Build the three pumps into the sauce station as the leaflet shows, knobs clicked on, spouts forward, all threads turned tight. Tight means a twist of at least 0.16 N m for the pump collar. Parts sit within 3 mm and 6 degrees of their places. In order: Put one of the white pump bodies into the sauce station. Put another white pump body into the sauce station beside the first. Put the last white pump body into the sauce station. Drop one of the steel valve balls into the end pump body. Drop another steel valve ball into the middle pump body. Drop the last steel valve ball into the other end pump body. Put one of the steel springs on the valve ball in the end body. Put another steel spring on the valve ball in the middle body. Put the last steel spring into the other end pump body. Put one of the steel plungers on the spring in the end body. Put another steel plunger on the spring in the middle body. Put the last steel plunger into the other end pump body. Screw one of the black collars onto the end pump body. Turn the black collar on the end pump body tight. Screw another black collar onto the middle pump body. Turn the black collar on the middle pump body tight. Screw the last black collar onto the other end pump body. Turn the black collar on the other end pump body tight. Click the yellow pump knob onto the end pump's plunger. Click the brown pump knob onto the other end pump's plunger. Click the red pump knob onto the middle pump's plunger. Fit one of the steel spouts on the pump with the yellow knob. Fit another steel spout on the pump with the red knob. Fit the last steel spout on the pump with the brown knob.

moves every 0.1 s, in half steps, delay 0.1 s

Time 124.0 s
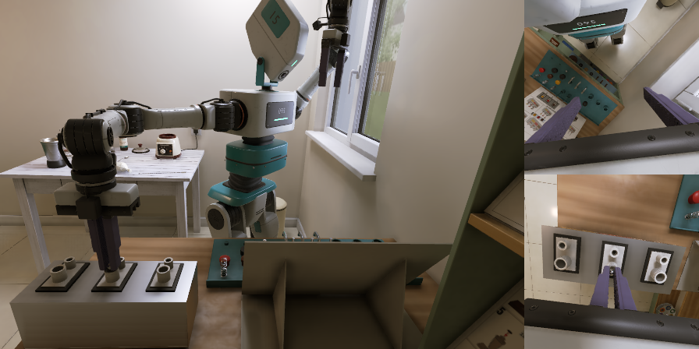C519 R427594367500600500600500504010e409530440 L565501505500600500560500580128e585468569

hold
R500502500500500500522
hold
R500500500
hold
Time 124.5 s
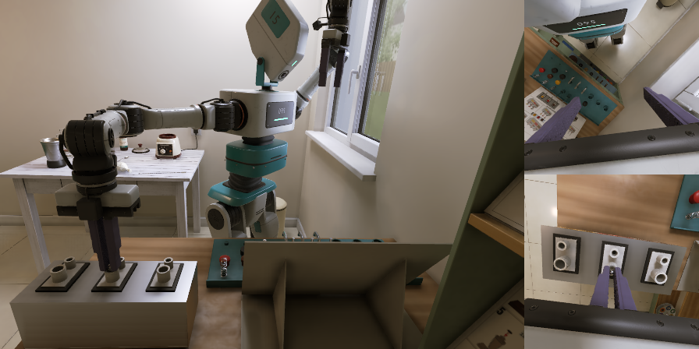C519 R427595368500600500600500504010e409530440 L565501505500600500560500580128e584468569

hold
hold
hold
hold
